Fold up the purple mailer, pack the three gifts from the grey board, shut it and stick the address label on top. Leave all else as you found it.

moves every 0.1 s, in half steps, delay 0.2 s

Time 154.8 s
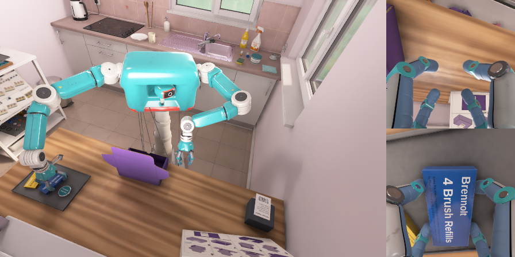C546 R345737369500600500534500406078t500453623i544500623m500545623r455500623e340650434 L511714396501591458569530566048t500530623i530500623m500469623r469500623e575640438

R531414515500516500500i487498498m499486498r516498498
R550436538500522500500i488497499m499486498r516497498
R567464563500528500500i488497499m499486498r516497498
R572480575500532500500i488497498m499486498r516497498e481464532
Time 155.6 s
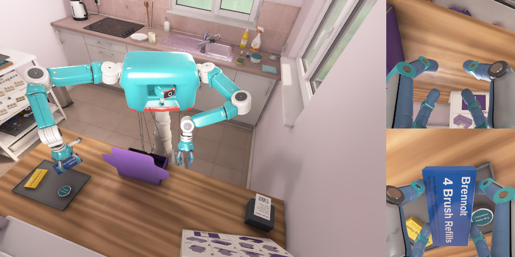C546 R366717387499600500503500400078t500453623i544500623m500545623r455500623e333635445 L511714396501591458569530566048t500530623i530500623m500469623r469500623e575640438

R574480573500532500500i488496498m498486498r516496497
R575480575500532500500i488496498m498487498r516496497
R577482573499532499500i488496499m498487498r516496498
R580484559500536497500i488496499m498487498r516496498
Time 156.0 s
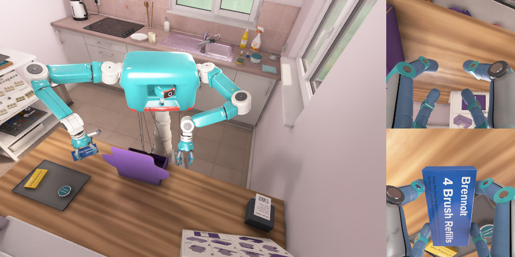C546 R385713406499600500476499403078t500453623i544500623m500545623r455500623e331632448 L511714396501591458569530566048t500530623i530500623m500469623r469500623e575640438

R583486539501538499500i488496499m498487499r516496498
R593492513500542500500t500508500i488496499m498487499r516496498e552522424
R601496489499546501500i488496499m498487499r517496498
R605498479500548500500i488495498m498487498r517495497
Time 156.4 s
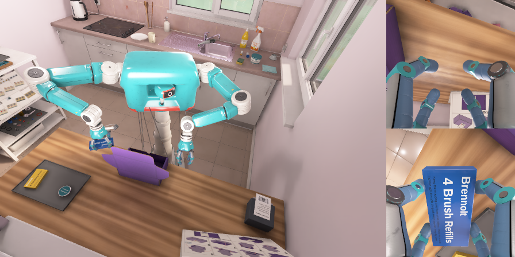C546 R401710415500600500453500412078t500453623i544500623m500545623r455500623e335634442 L511714396501591458569530566048t500530623i530500623m500469623r469500623e575640438

R604498480499546499500i488495498m498487498r517495498
R597498479499538499500t500508499i488495498m498487498r517495498
R588502476500528500500i488495498m498488498r517495498
R584504472500520500500i489495498m498488498r517495497
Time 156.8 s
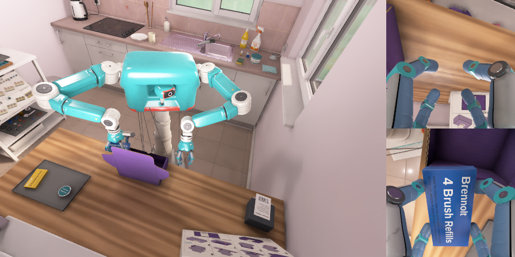C546 R424710411500600500426500433078t500453624i544500623m500545623r455500623e351641423 L511714396501591458569530566048t500530623i530500623m500469623r469500623e575640438

R580506470499514499500i489495498m497488498r517495497
R570512471499512499500i489495499m497488499r517495498
R558524474497508500500i489495499m497488499r517495498e563516478
R540542475497504500500i489495499m497488499r517495498
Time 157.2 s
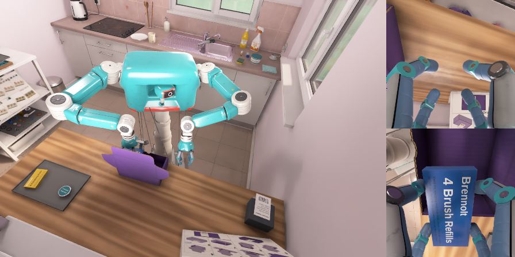C546 R442712404500600501417500445078t500453623i544500623m500545623r455500623e369646413 L511714396501591458569530566048t500530623i530500623m500469623r469500623e575640438

R523556478i488495499m497488499r517495498
R509566489i488495499m497488499r517495498
R501570499i489494499m497488499r517495498
R499562501i489494499m497488499r517494498
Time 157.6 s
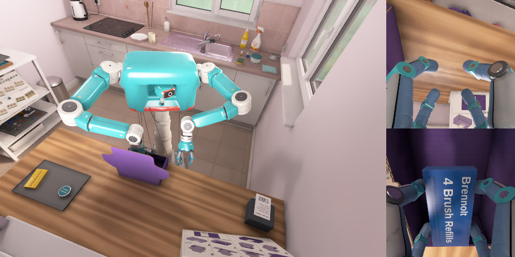C546 R450723399500600500415500447078t500453623i544500623m500545623r455500623e380652409 L511714396501591458569530566048t500530623i530500623m500469623r469500623e575640438

R500552503t500509499i489494498m497489498r517494497
R499540501i489494498m497489498r517494497
R500528503i489494499m497489499r517494498
R500512503i489494499m497489499r517494497
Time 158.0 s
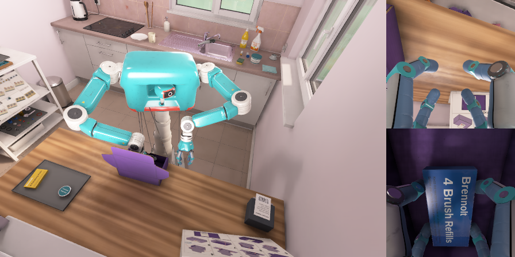C546 R450737399500600500415500447078t500454623i544500623m500545623r455500623e382660411 L511714396501591458569530566048t500530623i530500623m500469623r469500623e575640438

Ri489494499m497489499r517494497
Ri488494499m497489499r517494497
Ri488494499m497489499r517494497
Rt500506500i491497500m498491500r513497499
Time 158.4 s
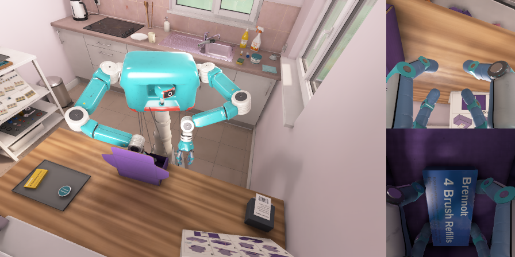C546 R450739399500600500415500447078t500454623i545500623m500545623r455500623e382663411 L511714396501591458569530566048t500530623i530500623m500469623r469500623e575640438

Rt500502500i497498500m499497500r504498500
R499498501t500499500i501500500m500501500r499500500
Rt500498500i502500500m500502500r498500500
Rt500497500i503500500m500503500r497500500
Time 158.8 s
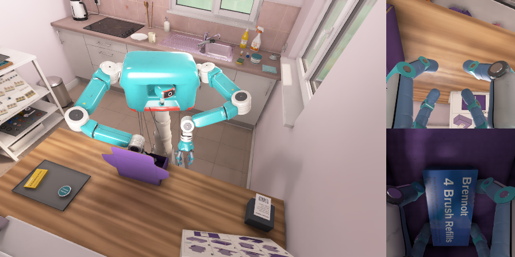C546 R450739399500600500415500447080t500453623i546500623m500546623r454500623e382663411 L511714396501591458569530566048t500530623i530500623m500469623r469500623e575640438

Rt500496500i504500500m500504500r497500500
Rr497500500
Rt500499500
hold
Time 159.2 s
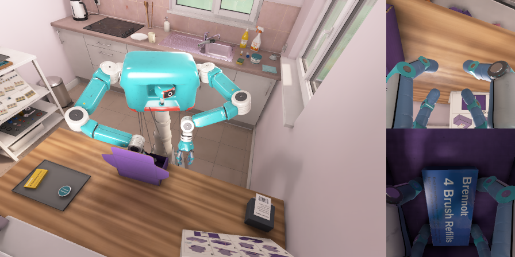C546 R450740399500600500415500447088t500449623i549500623m500550623r450500623e382663411 L511714396501591458569530566048t500530623i530500623m500469623r469500623e575640438

Ri501500500
R501496501
hold
R499490501
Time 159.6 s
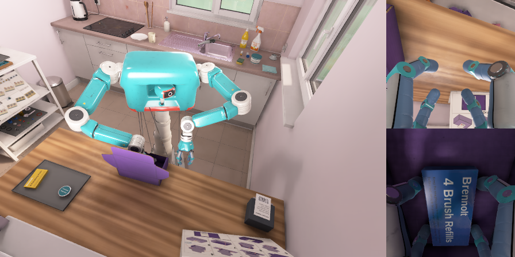C546 R450739399500600500415500447088t500449623i550500623m500551623r450500623e382663411 L511714396501591458569530566048t500530623i530500623m500469623r469500623e575640438

R499468501e497478494
R500444503
R501432501
R500430503
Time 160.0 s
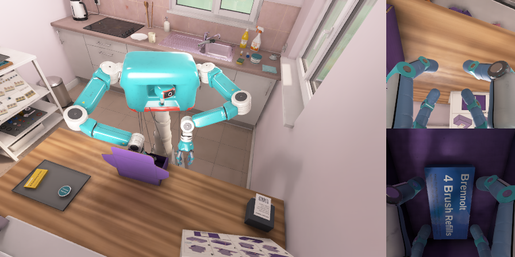C546 R450733399500600500415500447088t500449623i551500623m500551623r450500623e381659410 L511714396501591458569530566048t500530623i530500623m500469623r469500623e575640439

R497432506
R491434511
R483438520
R470446529t500496500i504500500m500504500r496500500
